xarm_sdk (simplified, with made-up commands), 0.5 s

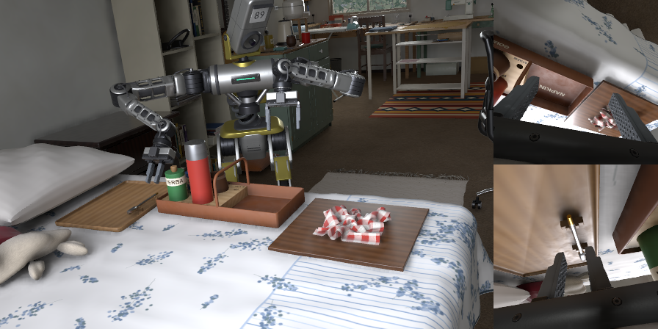R 444 -372 78, 60 -27 -75, 40 92 0, 26. L 436 118 222, 33 -8 -94, 25 97 0, 94. Base. Camera 2136 26 641, -95 -3 -30, 0 99 -11
right.set_servo_cartesian([443.7, -371.6, 78.1, -179.6, 41.3, 156.8])
right.set_gripper_position(201)
left.set_servo_cartesian([436.0, 118.2, 222.2, 179.9, 20.0, 165.6])
left.set_gripper_position(729)
base.move(0.0, 0.0, 0.0)

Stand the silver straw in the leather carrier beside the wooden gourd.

right.set_servo_cartesian([477.1, -384.7, 30.1, -179.7, 41.3, 156.3])
left.set_servo_cartesian([435.9, 118.2, 222.2, 179.9, 20.0, 165.6])
